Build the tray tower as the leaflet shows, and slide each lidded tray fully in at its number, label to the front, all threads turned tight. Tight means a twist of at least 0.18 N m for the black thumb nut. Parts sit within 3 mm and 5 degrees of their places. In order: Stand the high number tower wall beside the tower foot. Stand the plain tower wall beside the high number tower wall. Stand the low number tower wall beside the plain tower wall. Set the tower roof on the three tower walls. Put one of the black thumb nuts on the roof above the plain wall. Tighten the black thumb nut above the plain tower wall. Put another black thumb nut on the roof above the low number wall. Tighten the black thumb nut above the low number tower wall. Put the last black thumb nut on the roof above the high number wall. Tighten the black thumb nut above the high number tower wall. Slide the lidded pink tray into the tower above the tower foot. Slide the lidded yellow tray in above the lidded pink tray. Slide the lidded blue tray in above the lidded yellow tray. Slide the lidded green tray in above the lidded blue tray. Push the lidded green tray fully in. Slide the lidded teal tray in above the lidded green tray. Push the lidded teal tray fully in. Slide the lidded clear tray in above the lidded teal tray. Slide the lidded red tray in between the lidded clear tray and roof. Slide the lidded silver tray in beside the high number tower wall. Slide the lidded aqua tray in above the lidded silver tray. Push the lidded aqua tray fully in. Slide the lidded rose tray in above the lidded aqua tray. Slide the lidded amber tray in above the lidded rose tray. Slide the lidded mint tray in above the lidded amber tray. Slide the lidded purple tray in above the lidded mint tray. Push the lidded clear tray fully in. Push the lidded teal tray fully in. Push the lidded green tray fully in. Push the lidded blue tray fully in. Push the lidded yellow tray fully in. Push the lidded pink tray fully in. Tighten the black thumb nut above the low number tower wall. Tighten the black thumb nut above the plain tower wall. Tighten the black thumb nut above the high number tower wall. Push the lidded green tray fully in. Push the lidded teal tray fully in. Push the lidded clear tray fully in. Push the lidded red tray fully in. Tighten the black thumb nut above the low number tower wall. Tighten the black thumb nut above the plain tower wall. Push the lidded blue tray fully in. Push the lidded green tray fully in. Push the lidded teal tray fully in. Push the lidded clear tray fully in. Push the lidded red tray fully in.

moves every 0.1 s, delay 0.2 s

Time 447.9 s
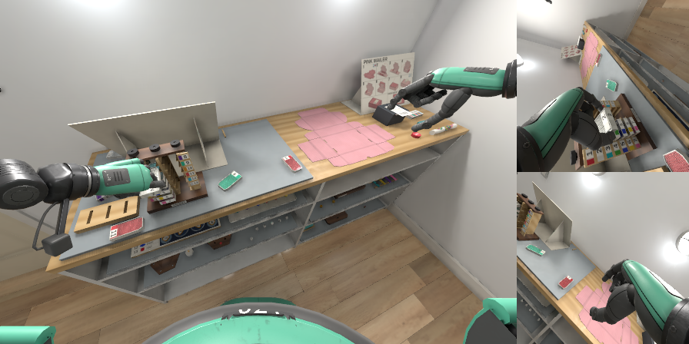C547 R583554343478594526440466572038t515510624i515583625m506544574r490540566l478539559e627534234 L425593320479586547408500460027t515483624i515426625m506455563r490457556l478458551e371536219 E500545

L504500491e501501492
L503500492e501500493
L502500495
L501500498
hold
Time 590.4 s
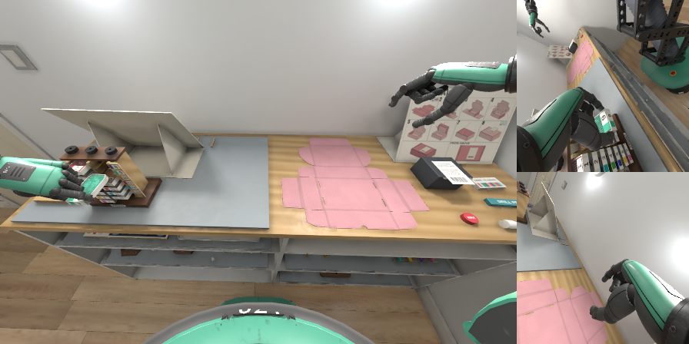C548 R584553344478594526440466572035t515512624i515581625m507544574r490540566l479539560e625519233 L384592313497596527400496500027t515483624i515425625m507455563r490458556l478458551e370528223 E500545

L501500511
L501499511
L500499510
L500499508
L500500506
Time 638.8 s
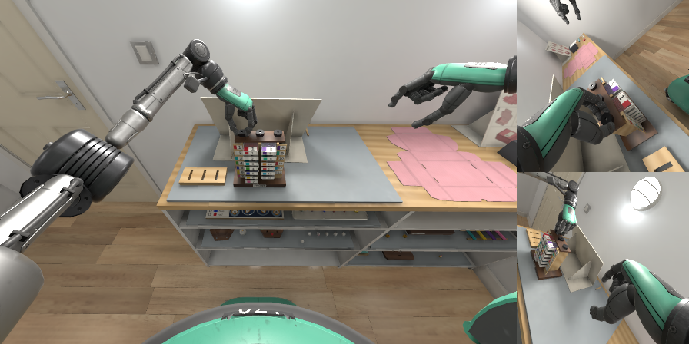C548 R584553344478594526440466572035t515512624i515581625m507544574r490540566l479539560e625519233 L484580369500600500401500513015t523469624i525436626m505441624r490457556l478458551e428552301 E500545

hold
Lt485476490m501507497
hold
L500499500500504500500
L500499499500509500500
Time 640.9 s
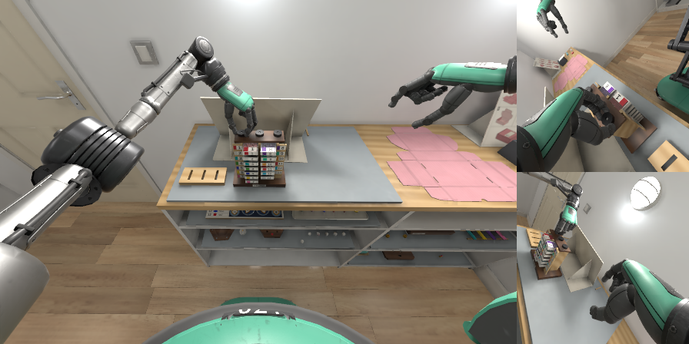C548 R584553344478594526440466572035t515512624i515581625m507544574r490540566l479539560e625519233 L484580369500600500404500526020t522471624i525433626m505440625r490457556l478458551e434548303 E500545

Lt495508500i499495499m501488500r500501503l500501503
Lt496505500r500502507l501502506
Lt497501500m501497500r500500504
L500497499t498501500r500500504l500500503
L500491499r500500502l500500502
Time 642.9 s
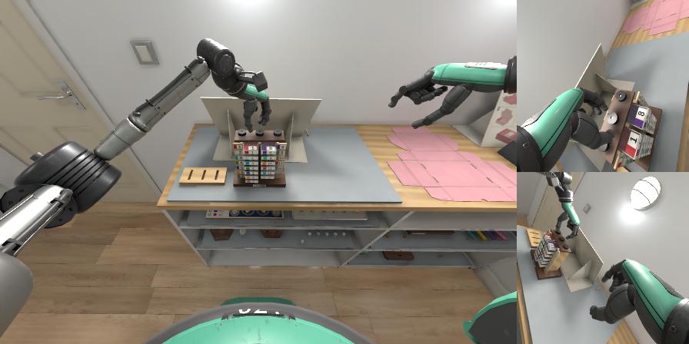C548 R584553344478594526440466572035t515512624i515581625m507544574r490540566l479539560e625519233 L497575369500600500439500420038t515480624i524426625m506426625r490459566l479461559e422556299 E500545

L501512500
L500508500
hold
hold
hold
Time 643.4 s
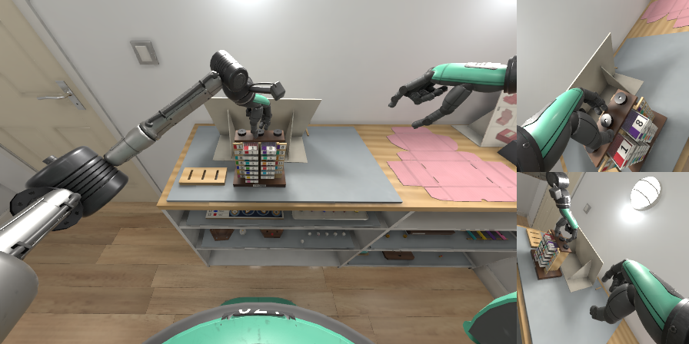C548 R584553344478594526440466572035t515512624i515581625m507544574r490540566l479539560e625519233 L499580369500600500453500412038t515480624i524426625m506426625r490459566l479461559e423559298 E500545

L500500500t500495500i500504500m500504500
hold
L501500500i500504500m500504500
L501500499500501500500t500496500i500504500m500504500
L500500499500509500500t500496500i500504500m500504500
L499500500500518500500i500504500m500504500
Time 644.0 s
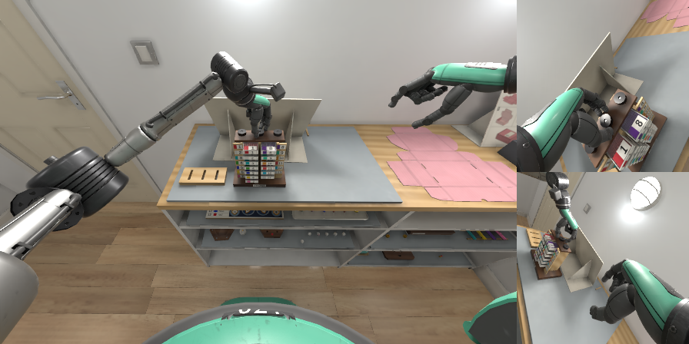C548 R584553344478594526440466572035t515512624i515581625m507544574r490540566l479539560e625519233 L499580369500600500453500412029t516475624i524431625m506431625r490459566l479461559e424559298 E500545

L499499500500523500500t499496500i500505500m500504500
L499499500500523500500t499496500i500505500m500504500
L500499500500521500500t499499500i500505500m500499500
L500500499500518500500t500495498i499502499m500502499
L500500499500511500500t501484495i498506498m500507497r500500497l500500498
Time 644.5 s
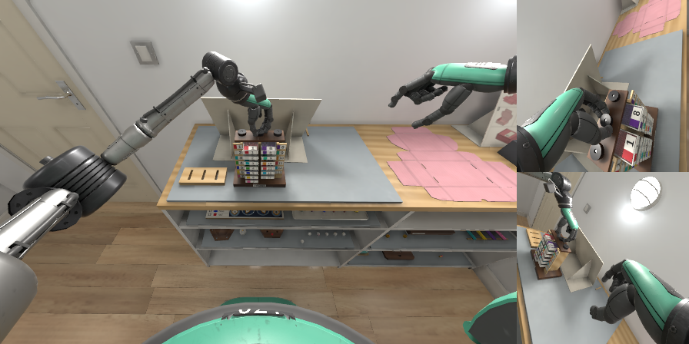C548 R584553344478594526440466572035t515512624i515581625m507544574r490540566l479539560e625519233 L499580369500600500426500433021t515471625i524436626m506435625r490459566l479461559e423558298 E500545

L500499500500504500500t501481494i498507497m500509497
Li499508497r500500497l501500497
Li499509497r500500497l501499497
Lt500482494i499508498r500500497
L500499500r500500497l500500498
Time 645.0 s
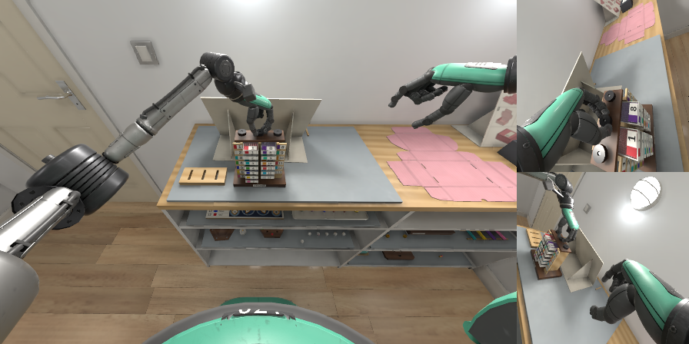C548 R584553344478594526440466572035t515512624i515581625m507544574r490540566l479539560e625519233 L499580368500600500417500444018t516469624i524437625m506436625r490460563l479461557e424558299 E500545

L500499500500512500500r500500497l500500498
L499500500500532500500
L500499500500535500500r500499497l500499498
L500499500500520500500t497480493i498511496m500509496l500499498
L500499499t496478492i498512496m500509496
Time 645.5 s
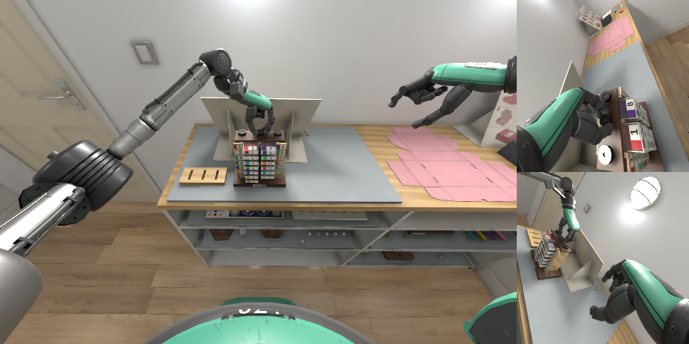C548 R584553344478594526440466572035t515512624i515581625m507544574r490540566l479539560e625519233 L499580368500600500403500474017t519469624i524437625m506437625r490459559l479460553e428555300 E500545

Lt495475490i498513495m500510496r499499499l500499499
Ll500499499
L500499500500505500500
L500500500500522501500t494476491r500499499
L500499500500537501500
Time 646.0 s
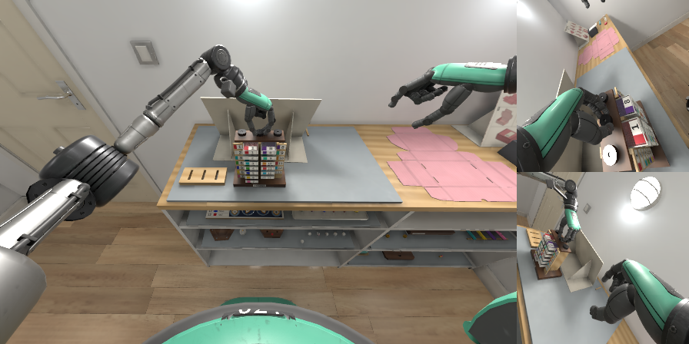C548 R584553344478594526440466572035t515512624i515581625m507544574r490540566l479539560e625519233 L499580368500600500402500480017t520469624i523437625m506437625r490458557l478459551e429555301 E500545

L500499499500528500500
L500499499500511499500t492476491
hold
L499499499500501500500
L500499499
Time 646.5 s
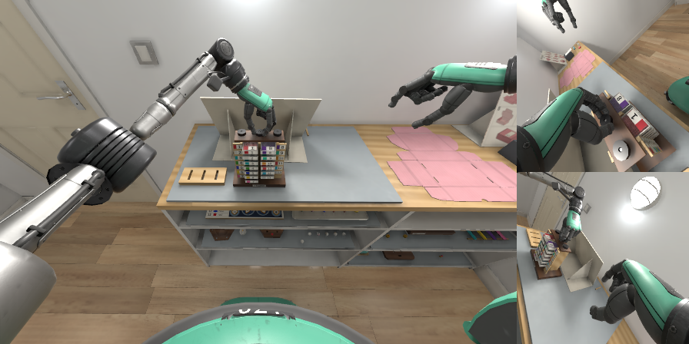C548 R584553344478594526440466572035t515512624i515581625m507544574r490540566l479539560e625519232 L499580368501600500401501517017t520469624i523437625m506437625r490457556l478458551e439548303 E500545

Lt490476490
L500499499500505501500
L500499499500509501500
L500499499500507500500
Lt489476490i499513496
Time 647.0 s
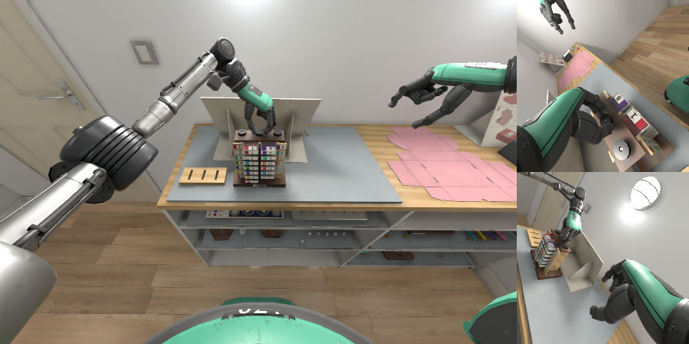C548 R584553344478594526440466572035t515512624i515581625m507544574r490540566l479539560e625519233 L499580368500600500403500522017t520469624i523436625m506437625r490457556l478458551e442547304 E500545

hold
hold
L500500499500505500500
L500500500500509500500t488476490i498512496
L500499500500508500500
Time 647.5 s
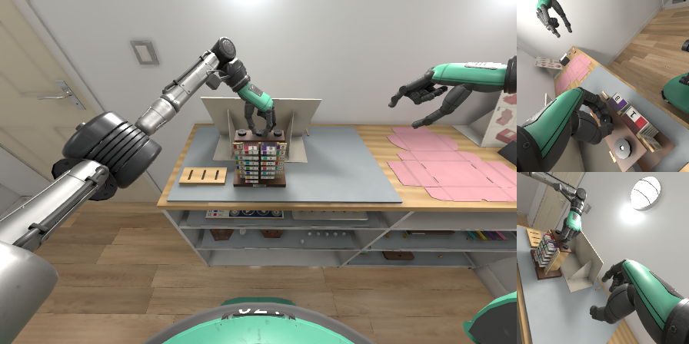C548 R584553344478594526440466572035t515512624i515581625m507544574r490540566l479539560e625519233 L499580368500600500403500525017t519468624i524437625m506437625r490457556l478458551e442546304 E500545

hold
hold
hold
L500500500500505501500
L500500500500509501500
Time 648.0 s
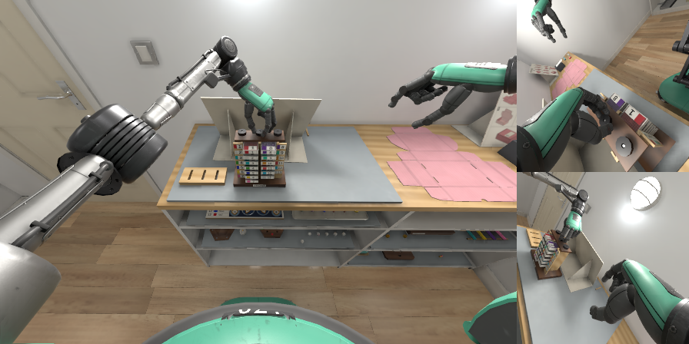C548 R584553344478594526440466572035t515512624i515581625m507544574r490540566l479539560e625519233 L499580368500600500405500532016t518468624i525438625m505436625r490457556l478458551e446544304 E500545

hold
L501500500500503500500
Li498509497m501512495
hold
Lt495483494i498507498m500509496
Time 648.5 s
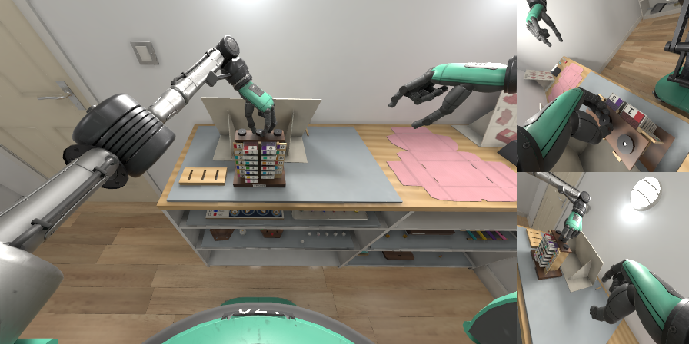C548 R584553344478594526440466572035t515512624i515581625m507544574r490540566l479539560e625519233 L499580369500600500408500539016t518468624i525438625m505436625r490457556l478458551e450540305 E500545

Lt496494498i499503499m500503499
Lt500501500i500499500m500499500
Lt499501500i500499500m500498500
Lt499502500i500498500m500498500
Lt498502500i500498500m500497500
Lt498506500i500494500m500494500r500501501l500501501
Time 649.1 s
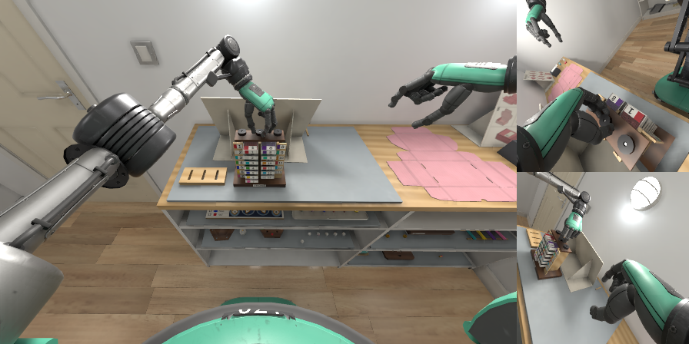C548 R584553344478594526440466572035t515512624i515581625m507544574r490540566l479539560e625519233 L499580369500600500408500540020t520470624i525436625m505434625r490457556l478458551e451540305 E500545

Lt496509500i499491500m501494500r500503503
Li499493500r500502506l501502505
Lt497503500i499497500l501501504
L499498499t499501500i500499500l501502504
L499494499m500499500r500500502l500501504
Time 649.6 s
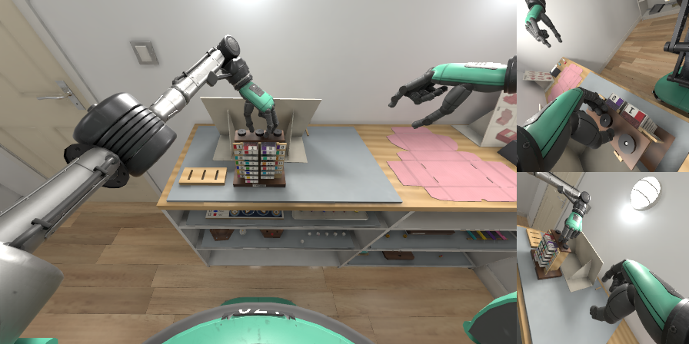C548 R584553344478594526440466572035t515512624i515581625m507544574r490540566l479539560e625519233 L499580369500600500408500540037t516479624i524427625m506428625r490460560l478460554e451540304 E500545

L500490500500499500500t500501500i500499500r500500502l500500504
L502487500500494500500m500499500r500500502
L504488500500488500500r500500502
L506493500500480500500r500500502e472516499
L509497500500473500500
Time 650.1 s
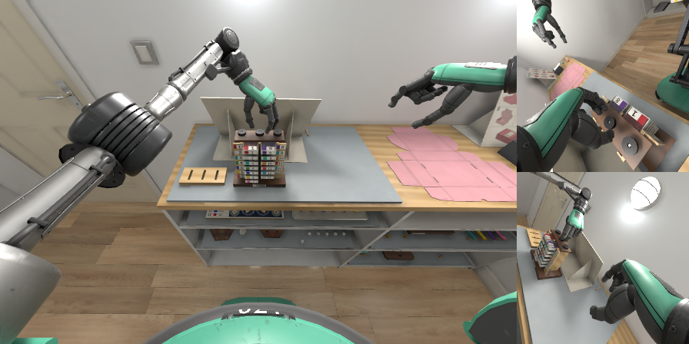C548 R584553344478594526440466572035t515512624i515581625m507544574r490540566l479539560e625519233 L499576368500600500406500534038t515480624i524426625m506427625r490460564l478461559e449539305 E500545

L509500499500470499500
L510500499500470499500
L510500499500470499500
L511500499500470500500
L510499500500470500500
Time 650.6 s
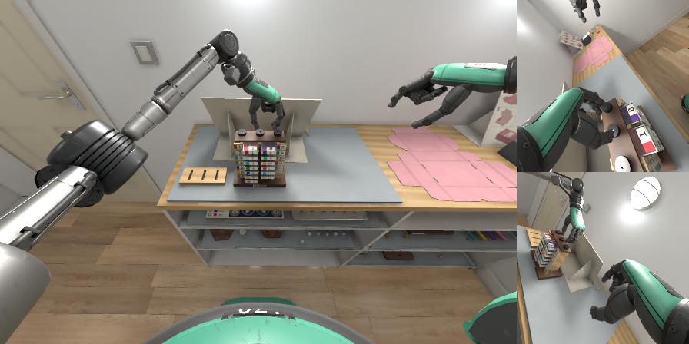C548 R584553344478594526440466572035t515512624i515581625m507544574r490540566l479539560e625519233 L505575369500600500402500479039t515480624i524426625m506426625r490460566l478461560e433551303 E500545

L510499500500469499500
L510500500500469499500
L511500499500470500500
L510500500500471500500e505496502
L510501500500473499500
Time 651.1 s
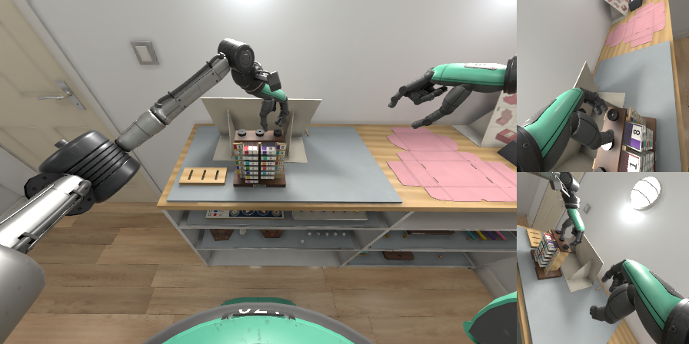C548 R584553344478594526440466572035t515512624i515581625m507544574r490540566l479539560e625519233 L510575369500600500425500434039t515480624i524426625m506426625r490460566l478461560e430553302 E500545

L507506500500481499500
L503511499500489500500
L500513500
L500510500
hold
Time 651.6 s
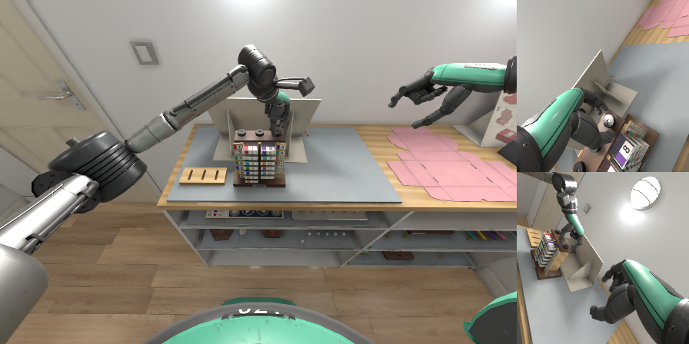C548 R584553344478594526440466572035t515512624i515581625m507544574r490540566l479539560e625519233 L513578369500600500453500412039t515480624i524426625m506426625r490460566l478461560e433553302 E500545

hold
L500500500
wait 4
L500500500
hold
hold
L501500500t500495500i500504500m500505500
hold
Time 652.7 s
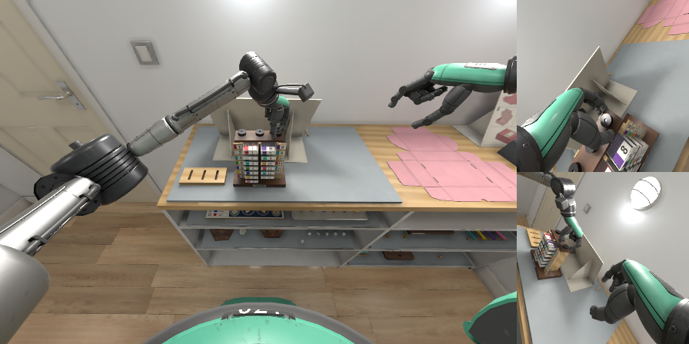C548 R584553344478594526440466572035t515512624i515581625m507544574r490540566l479539560e625519233 L513580369500600500453500412039t515480624i524426625m506426625r490460566l478461560e433554302 E500545

L501499500i500504500m500505500
L500499500500501500500t500496500i500504500m500505500
L500499500500509500500t500496500i500504500m500505500
L500500500500518500500i500504500m500505500
L499500500500523500500t499496500i500504500m500505500
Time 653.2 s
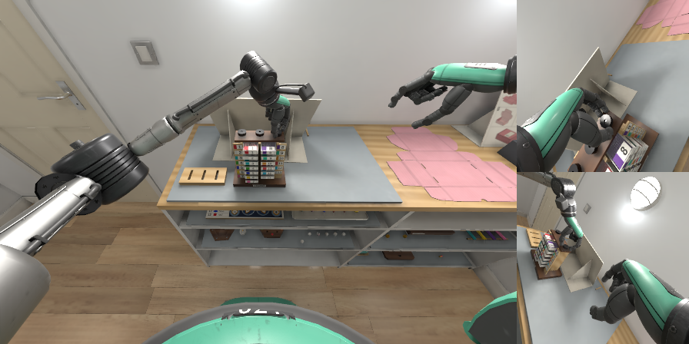C548 R584553344478594526440466572035t515512624i515581625m507544574r490540566l479539560e625519233 L513580369500600500451500413027t515474624i524432625m506433625r490460566l478461560e434554302 E500545

L499499500500523500500t499501500i500504500m500505500
L499499500500521500500i500504500m500499500
L500499500500518500500i500504500
L500500499500511500500t500493499i499502500m500503499
Lt501483496i499506498m500509497r500500498l501500498
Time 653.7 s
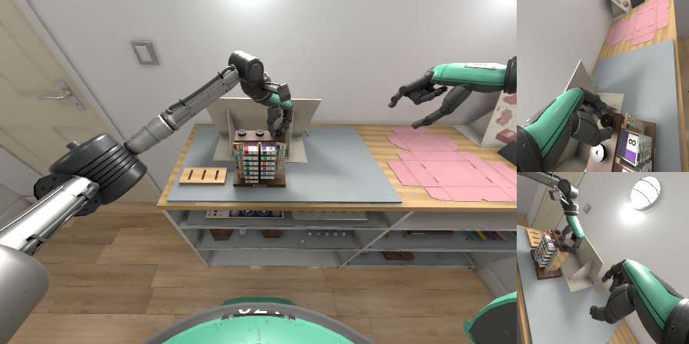C548 R584553344478594526440466572035t515512624i515581625m507544574r490540566l479539560e625519233 L513580369500600500421500439023t515474625i524437625m506437626r490460566l478461560e433554302 E500545

L500500499500501500500t501483496m500509497r500500497
Lt502482495i499509497m500509497l501500497
Lt502482494m500510496r500500497
Lr500500497l501500498
Li498509497l500500498
Lr500500497l500500498
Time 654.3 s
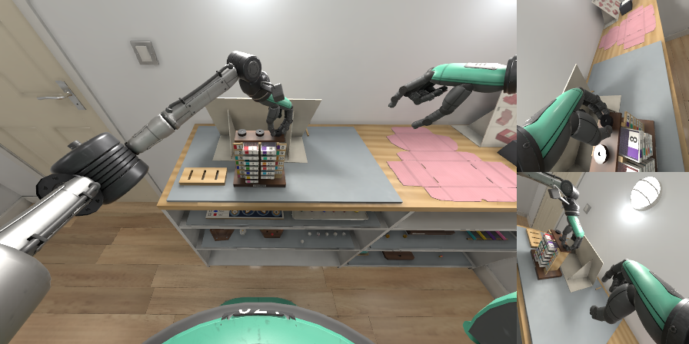C548 R584553344478594526440466572035t515512624i515581625m507544574r490540566l479539560e625519233 L513580369500600500417500444018t515471624i524438625m506439625r490460562l479461557e434554302 E500545

hold
Lr500499497l500499498
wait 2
L500500499500521500500r500499499l500499498
L500500499500539500500
L500500499500530500500
Lt497482495m499507497r499499499l500499499
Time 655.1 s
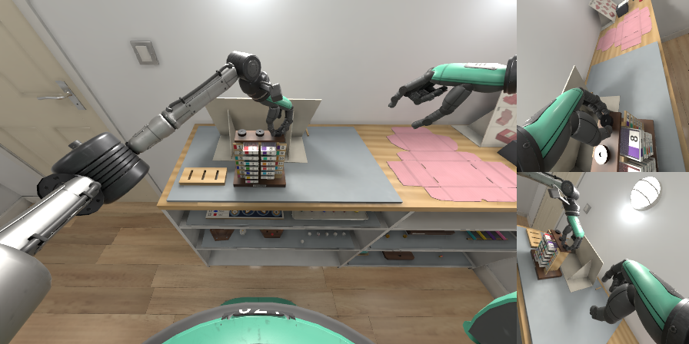C548 R584553344478594526440466572035t515512624i515581625m507544574r490540566l479539560e625519233 L513580369500600500408500462018t518471624i523437625m506440625r490459557l478459552e437552303 E500545

L500499499500502500500t496480494i499510497
Lt495478493i499512496m500508496r499499499
L500500500500501500500t496474491i499514495m500510495r500499499
L500500500500507500500
L500500500500512500500t495475491
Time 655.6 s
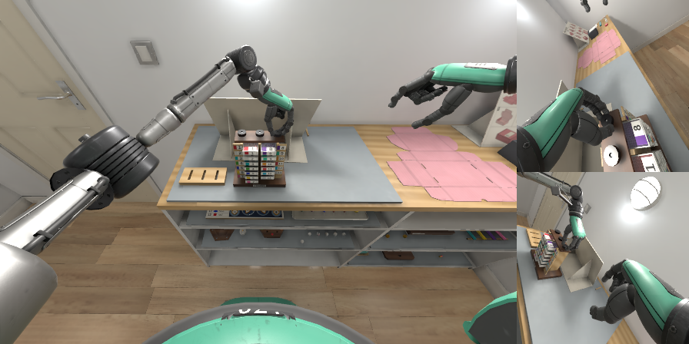C548 R584553344478594526440466572035t515512624i515581625m507544574r490540566l479539560e625519233 L513580368500600500402500479017t519471624i523437625m506441625r490458556l478458551e439552303 E500545

L500499500500509500500
L500499499
hold
Lt493476491
hold
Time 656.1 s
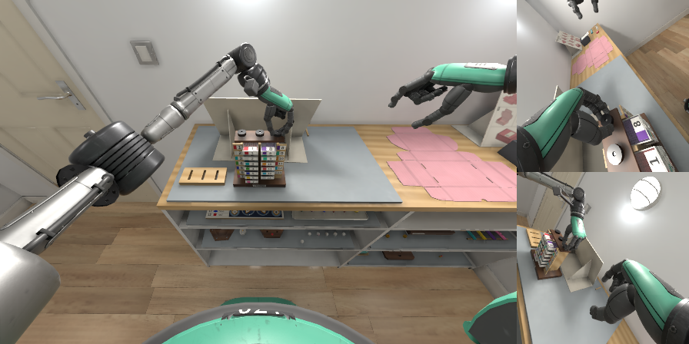C548 R584553344478594526440466572035t515512624i515581625m507544574r490540566l479539560e625519233 L513580368500600500400500490016t519470624i525437625m505441625r490457556l478458551e442550303 E500545

hold
L500499500
hold
hold
L500499500500508500500t493476491i497513496
L500499500500514500500
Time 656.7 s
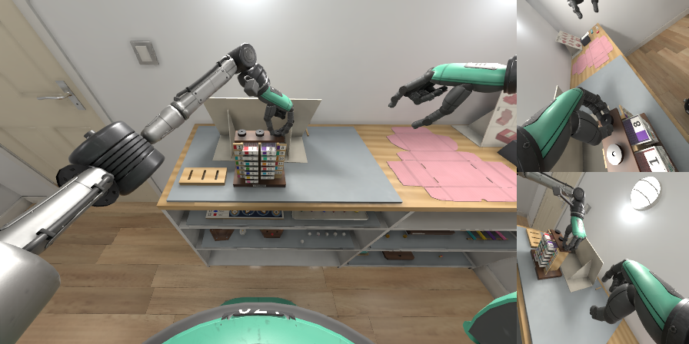C548 R584553344478594526440466572035t515512624i515581625m507544574r490540566l479539560e625519233 L513580368500600500400500490016t518470624i525437625m505440625r490457556l478458551e442550303 E500545

L500499499500511500500
L500499499
hold
hold
L500499499500505500500
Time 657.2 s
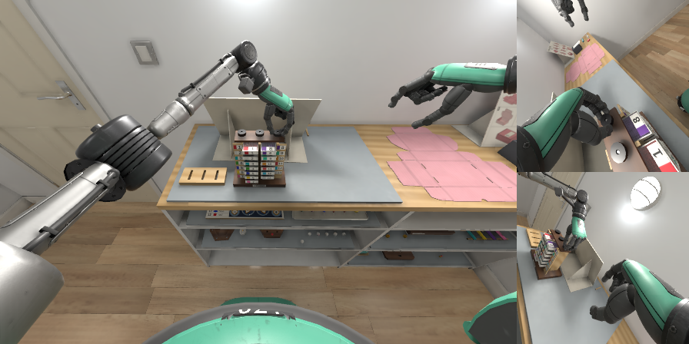C548 R584553344478594526440466572035t515512624i515581625m507544574r490540566l479539560e625519233 L513580369500600500400500503017t516470624i524437626m505440625r490457556l478458551e446547304 E500545

L500499499500509500500
L500499499500507500500
hold
hold
L499499499500506500500t493476491i498514495
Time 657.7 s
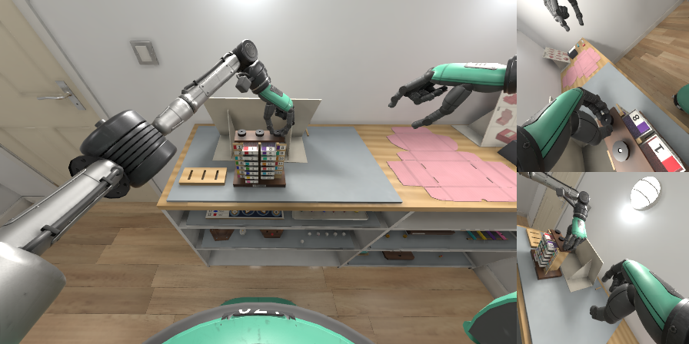C548 R584553344478594526440466572035t515512624i515581625m507544574r490540566l479539560e625519233 L513580368500600500401500511017t516470624i524437626m505440625r490457556l478458551e449545304 E500545

L500499499500510500500
L500499499500507501500
L500499499500503501500
hold
L499499499
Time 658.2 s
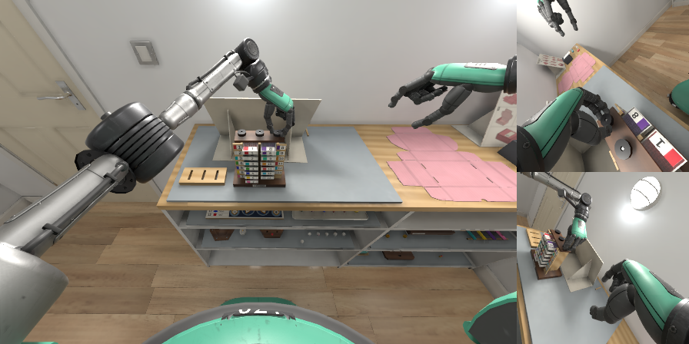C548 R584553344478594526440466572035t515512624i515581625m507544574r490540566l479539560e625519233 L513580368500600500402500520016t515470624i525437625m505440625r490457556l478458551e453543304 E500545

L499499499500502500500e499495500
L499499500500505500500e508488500
L499499500500508500500e519483498
L500499499500507500500
hold
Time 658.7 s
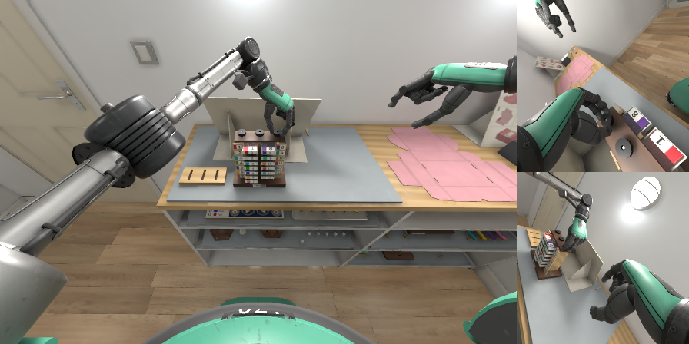C548 R584553344478594526440466572035t515512624i515581625m507544574r490540566l479539560e625519233 L513580369500600500403500524016t515470624i525437625m505440625r490457556l478458551e455540304 E500545

hold
hold
L499499499
hold
L499499499500504500500e518487495
Le523485494
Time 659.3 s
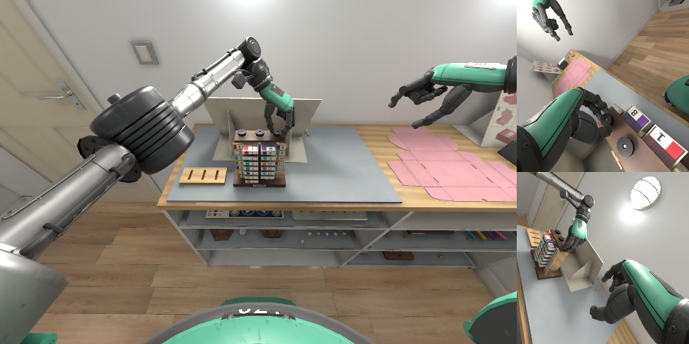C548 R584553344478594526440466572035t515512624i515581625m507544574r490540566l479539560e625519233 L513580369500600500404500528016t515470624i525437625m505440625r490457556l478458551e459537303 E500545

hold
hold
hold
hold
L499499498500502500500e505497498
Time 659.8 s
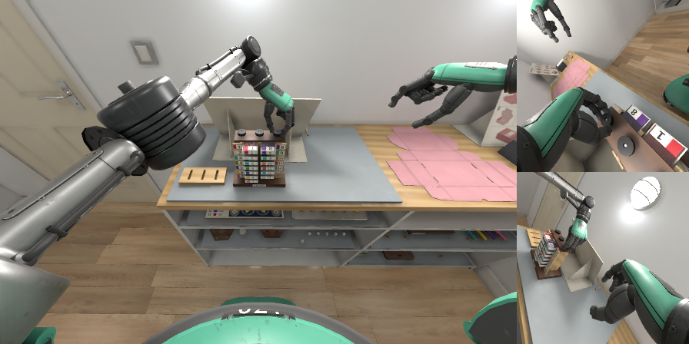C548 R584553344478594526440466572035t515512624i515581625m507544574r490540566l479539560e625519233 L513580369500600500405500531016t515470624i525437625m505440625r490457556l478458551e465533302 E500545

Le505496499
L499499498t494477491i496515495
hold
hold
L499499498500502500500
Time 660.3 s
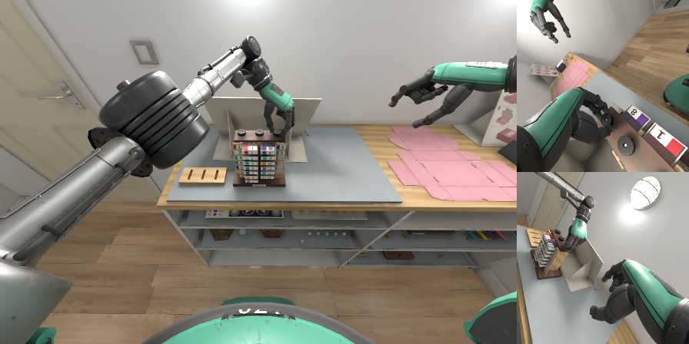C548 R584553344478594526440466572035t515512624i515581625m507544574r490540566l479539560e625519233 L513580368500600500405500532016t515470624i525437625m505440625r490457556l478458551e466532301 E500545

hold
hold
hold
L498499498500502500500e495503501
Le495502502
hold
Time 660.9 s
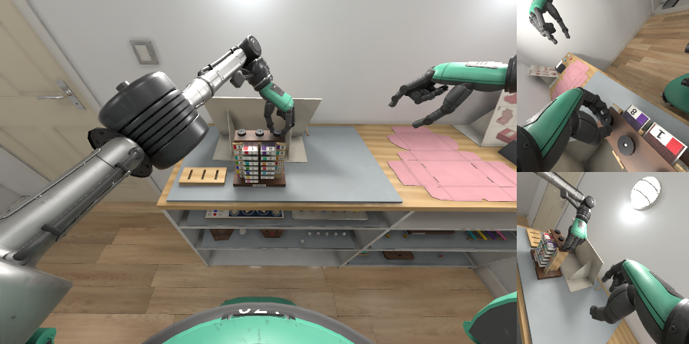C548 R584553344478594526440466572035t515512624i515581625m507544574r490540566l479539560e625519233 L513580368500600500405500533017t515470624i524436626m505440625r490457556l478458551e465533301 E500545

hold
hold
Lt497488496i499508497m501506497
Lt501500500i500501500m500501500e494502502
Lt500501500i500499500m500499500
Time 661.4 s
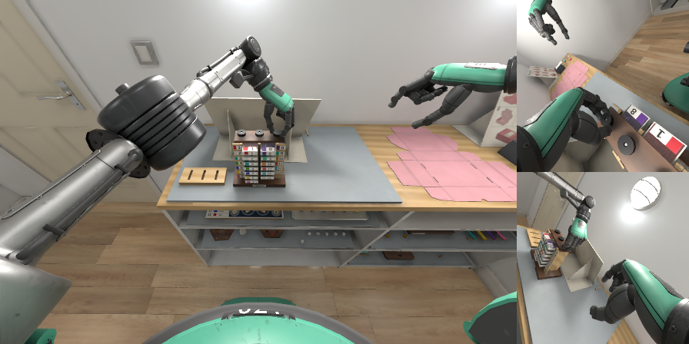C548 R584553344478594526440466572035t515512624i515581625m507544574r490540566l479539560e625519233 L513580368500600500406500533017t515470624i524436626m505440625r490457556l478458551e465533302 E500545

L498500498t499502500i499499500m500498500
L499500498500501500500t498502500i499499500m500498500
L499500499t499503500i500498500m500497500
Lt500507500i500493499m500489500r500501504l500502503
Lt500506500i500493499m501488500r500501503l500501503
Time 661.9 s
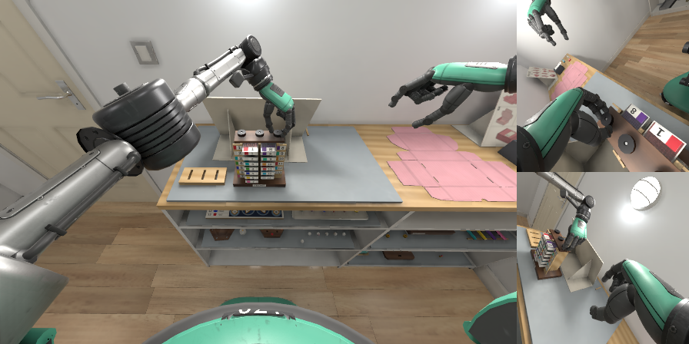C548 R584553344478594526440466572035t515512624i515581625m507544574r490540566l479539560e625519233 L513580368500600501406500535023t515473624i524432626m505437625r490457556l478458551e463534302 E500545

Li499496499m502489499r500502507l501502506
Lm501497500r500501504l501501504
L500499501500497500500i500501500m501501500l500500503
L500500501500491500500m500503500r500500502l500500502e469518506
L499500500500487500500m500502500r500500502
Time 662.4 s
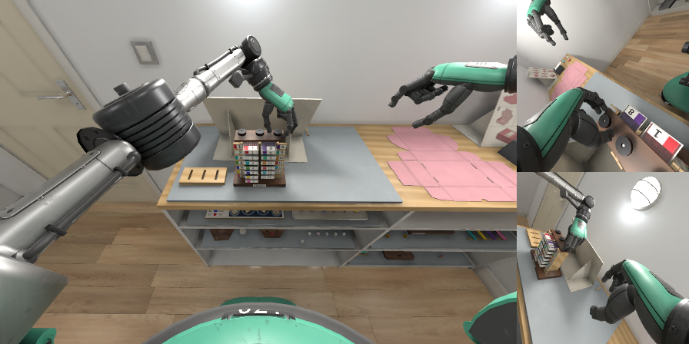C548 R584553344478594526440466572035t515512624i515581625m507544574r490540566l479539560e625519233 L513580368500600500406500534038t515478624i523426625m506425625r490459562l478460557e463534302 E500545

L499499500500486500500r500500502
L500500499500487500500i500501500r500500502l501500501
L500500499500487500500
L500499499500487499500
L500499499500479499500l500501501
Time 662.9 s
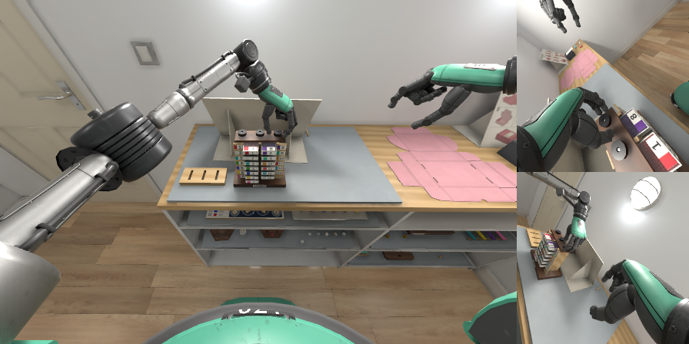C548 R584553344478594526440466572035t515512624i515581625m507544574r490540566l479539560e625520233 L513580368499600500400499509036t515479624i524428625m506427625r490459565l479460559e446544304 E500545

L500500500500465500500
L499500500500456500500
L500499499500453499500
L501499498500452499500
L502500498500452499500
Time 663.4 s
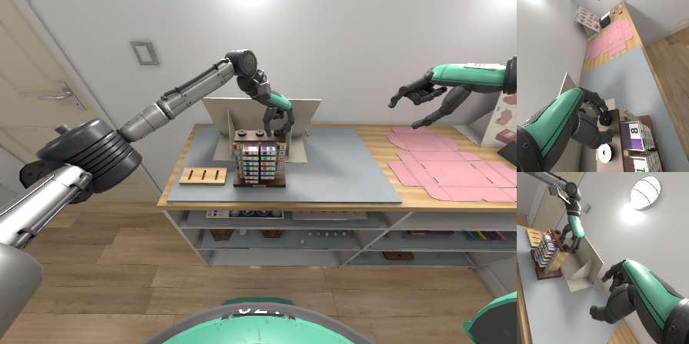C548 R584553344478594526440466572035t515512624i515581625m507544574r490540566l479539560e626520233 L513580368499600500410499455036t515479624i524428625m506427625r490459566l478461560e433548303 E500545

L502499500501462499500
L501499501501481500500
hold
hold
hold
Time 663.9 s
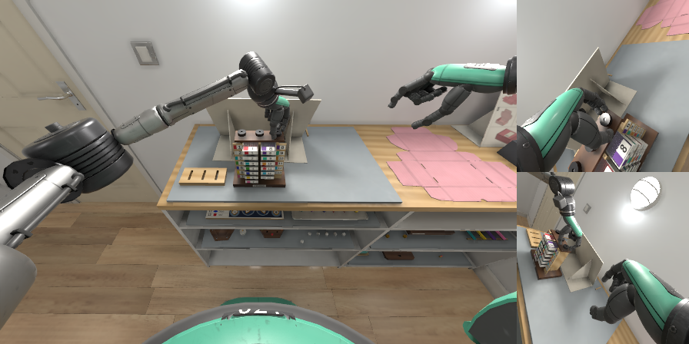C548 R584553344478594526440466572035t515512624i515581625m507544574r490540566l479539560e625520233 L513580368500600501452501412036t515479624i524428625m506427625r490459566l478461560e429547303 E500545

hold
L501500500
L501501502t500498500i500502500m500502500
Lt500496500i500504500m500504500
Lm500504500
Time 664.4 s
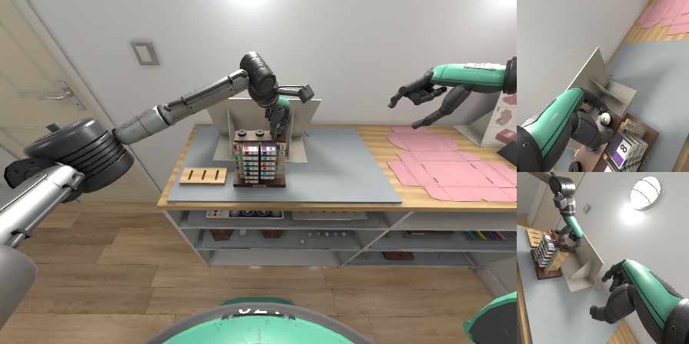C548 R584553344478594526440466572035t515512624i515581625m507544574r490540566l479539560e625520233 L513580368500600501452501412036t515479624i524428625m506427625r490459566l478461560e430547303 E500545

Lt500496500i500504500m500504500
Lt500497500i500504500m500504500
Lt500497500i500504500m500504500
Lt500497500i500504500m500504500
Lt500496500i500504500m500504500
